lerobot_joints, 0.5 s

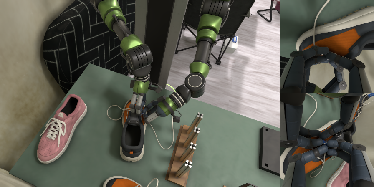R joints -39 -8 98 5 -79 45, 445 13 92, 71 6 -70, 70 -21 69, 0, tips 0 -7 129, 12 8 131, -12 6 130. L joints -4 -14 90 76 -37 132, 440 35 82, 12 -68 -72, 93 -18 33, 0, tips 0 5 128, 12 -5 129, -12 -7 131. Torso joints 773. Base. Camera 810 71 790, -55 -8 -83, -22 98 4
{"right_j1.pos": -38.9, "right_j2.pos": -8.1, "right_j3.pos": 97.5, "right_j4.pos": 4.8, "right_j5.pos": -78.6, "right_j6.pos": 44.7, "right_grip.pos": 0, "right_thumb_x.pos": 0.0, "right_thumb_y.pos": -7.0, "right_thumb_z.pos": 128.8, "right_index_x.pos": 11.5, "right_index_y.pos": 8.3, "right_index_z.pos": 131.0, "right_middle_x.pos": -11.5, "right_middle_y.pos": 5.8, "right_middle_z.pos": 130.1, "left_j1.pos": -4.5, "left_j2.pos": -14.2, "left_j3.pos": 89.6, "left_j4.pos": 76.4, "left_j5.pos": -36.8, "left_j6.pos": 132.4, "left_grip.pos": 0, "left_thumb_x.pos": 0.0, "left_thumb_y.pos": 5.4, "left_thumb_z.pos": 128.3, "left_index_x.pos": 11.5, "left_index_y.pos": -5.0, "left_index_z.pos": 129.2, "left_middle_x.pos": -11.5, "left_middle_y.pos": -6.8, "left_middle_z.pos": 130.5, "t1.pos": 772.8, "forward.pos": 0.0, "left.pos": 0.0, "turn_left.pos": 0.0}

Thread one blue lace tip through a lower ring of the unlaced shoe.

{"right_j1.pos": -38.9, "right_j2.pos": -8.0, "right_j3.pos": 97.5, "right_j4.pos": 4.8, "right_j5.pos": -78.6, "right_j6.pos": 44.8, "right_grip.pos": 11, "right_thumb_x.pos": 0.0, "right_thumb_y.pos": -15.2, "right_thumb_z.pos": 129.5, "right_index_x.pos": 11.5, "right_index_y.pos": 14.3, "right_index_z.pos": 130.2, "right_middle_x.pos": -11.5, "right_middle_y.pos": 13.6, "right_middle_z.pos": 130.4, "left_j1.pos": -4.4, "left_j2.pos": -14.0, "left_j3.pos": 89.6, "left_j4.pos": 75.6, "left_j5.pos": -37.2, "left_j6.pos": 133.1, "left_grip.pos": 0, "left_thumb_x.pos": 0.0, "left_thumb_y.pos": 4.1, "left_thumb_z.pos": 127.7, "left_index_x.pos": 11.5, "left_index_y.pos": -4.1, "left_index_z.pos": 128.8, "left_middle_x.pos": -11.5, "left_middle_y.pos": -3.1, "left_middle_z.pos": 128.2, "t1.pos": 772.8, "forward.pos": -0.1, "left.pos": 0.2, "turn_left.pos": 0.0}
